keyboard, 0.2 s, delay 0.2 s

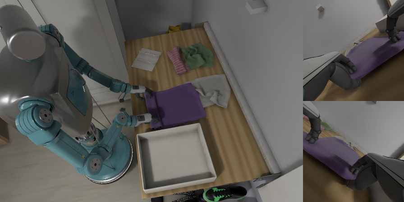R -118 1110 567, 30 94 17, 94 -32 13, 27, tips 16 27 124, 21 68 125, 4 69 125. L -150 1110 740, 34 94 -5, -92 32 -21, 26, tips 15 -27 124, 21 -67 125, 4 -69 125. Base. Camera 1915, -9 84 54, 99 11 0

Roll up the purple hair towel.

R> d1 w1 x18 thumb 1 8 -2 index 0 -5 -1 middle 0 -4 -1 L> d1 x5 thumb 0 2 0
